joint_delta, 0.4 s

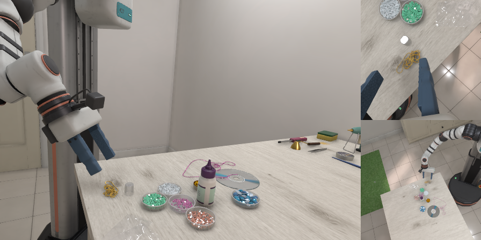R joints -24 51 56 -64 34 -83, 321 -467 68, 52 12 -84, 22 -98 0, 72. Torso joints 886. Camera 583 -837 268, -24 95 -21, 96 26 8

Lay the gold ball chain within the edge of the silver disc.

R701396275412573368497
